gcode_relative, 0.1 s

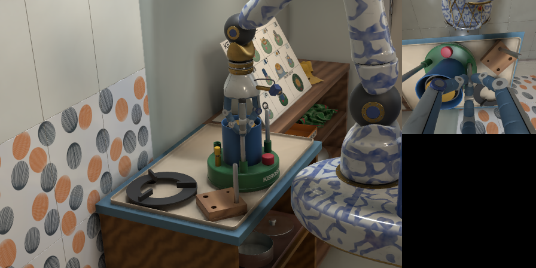R 383 2 974, 1 0 -100, 55 84 0, 6, tips 0 -9 146, 11 6 146, -10 5 146. Base. Camera -292 1380 1610, 46 -80 -39, -88 -48 -6

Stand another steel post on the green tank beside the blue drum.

G91 G1 X0.0 Y0.0 Z0.0 A0.0 B0.0 C0.0 S3.8
M100 (thumb) 0.0 -9.5 5.2
M100 (index) 12.2 7.0 7.1
M100 (middle) -13.2 7.0 8.1
